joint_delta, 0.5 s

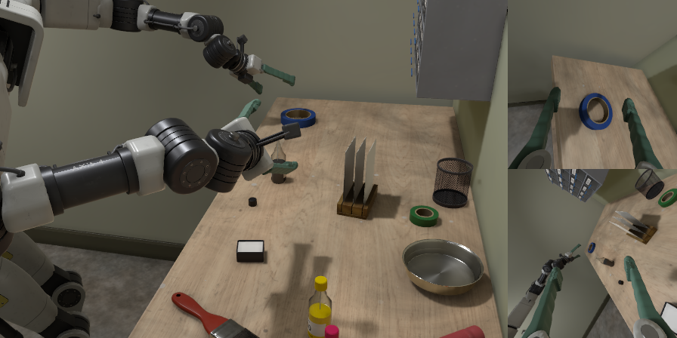R joints 1 74 23 111 -29 28 118, 556 -416 252, 63 74 -26, 31 -54 -78, 124. L joints 101 25 -85 75 -45 -58 -23, 839 235 120, 78 21 -58, 49 -79 37, 124. Torso joints 481. Camera 202 -1286 670, 30 83 -46, 93 -36 -3

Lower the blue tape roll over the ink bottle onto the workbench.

R500500501501500500500500 L531348345272602589291500
